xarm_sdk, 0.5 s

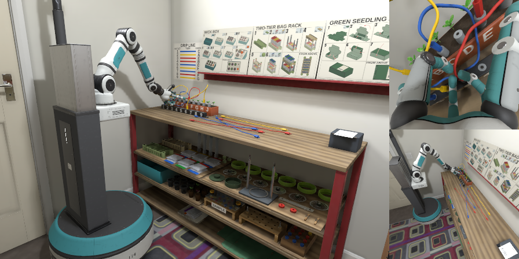R 735 138 853, 84 -9 -54, -53 5 -84, 13, tips 0 -14 131, 111 -36 131, 11 10 131, -11 9 131, -112 -37 129. Base. Camera -622 -1312 1173, 71 65 -27, 68 -74 2
arm.set_servo_cartesian([735.0, 137.8, 852.6, -122.5, -0.1, -95.8])
arm.set_gripper_position(69)
arm.move_thumb(0.0, -14.4, 131.3)
arm.move_index(111.4, -36.4, 130.5)
arm.move_middle(11.1, 9.6, 130.5)
arm.move_ring(-10.5, 9.4, 130.6)
arm.move_little(-112.4, -36.6, 129.5)
base.move(0.0, 0.0, 0.0)

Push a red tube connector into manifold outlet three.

arm.set_servo_cartesian([733.2, 138.4, 834.6, -122.6, -0.1, -95.8])
arm.set_gripper_position(12)
arm.move_thumb(0.0, -7.9, 128.1)
arm.move_index(98.9, -32.2, 140.4)
arm.move_middle(5.4, 7.8, 128.7)
arm.move_ring(-5.9, 7.2, 128.8)
arm.move_little(-100.4, -32.6, 139.0)
